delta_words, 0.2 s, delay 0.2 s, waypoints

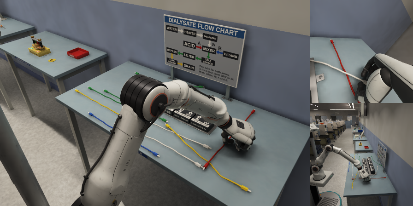R 335 831 834, 2 98 21, 100 0 -8, 9, tips 24 45 154, 25 89 156, 9 62 104, -14 57 93, -31 56 81. Base. Camera 836, -3 57 82, 100 5 0

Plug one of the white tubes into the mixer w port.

R up 6 near 1 close 1t500500500i499500500m500500502r500500501l501499503 B500499500
